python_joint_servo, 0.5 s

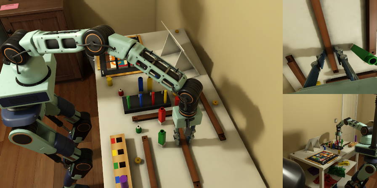R joints 23 71 -21 45 22 67 51, 616 -349 832, 0 0 -100, -100 -1 0, 38. Torso joints 357. Base. Camera 385 -901 1730, 8 68 -73, 99 -17 -4
arm.servo_j([0.399, 1.238, -0.374, 0.782, 0.384, 1.174, 0.882])
arm.gripper.move(0.038)
torso.move(0.357)
base.move(0.000, 0.000, 0.000)

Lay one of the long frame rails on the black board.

arm.servo_j([0.400, 1.239, -0.374, 0.781, 0.384, 1.174, 0.882])
arm.gripper.move(0.012)
